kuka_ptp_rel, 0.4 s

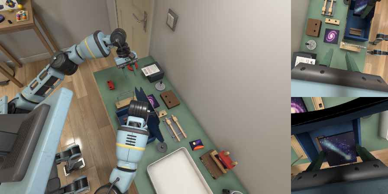R joints 147 10 -87 62 104 -103 54, 612 -51 123, 0 2 -100, 0 -100 -2, 95. L joints 155 22 -96 39 -55 97 -69, 688 202 217, 11 -42 -90, -99 1 -12, 40. Torso joints 210. Base. Camera 507 -267 814, 27 45 -85, 90 -43 6

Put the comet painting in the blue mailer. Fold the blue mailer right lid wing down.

R: PTP_REL {A1 -1.26, A2 0.22, A3 -0.26, A4 1.00, A5 -0.75, A6 1.13, A7 0.48}
R: GRIP(94.1)
L: PTP_REL {A1 -0.10, A2 -0.26, A3 0.00, A4 -0.62, A5 -0.05, A6 0.15, A7 -0.33}
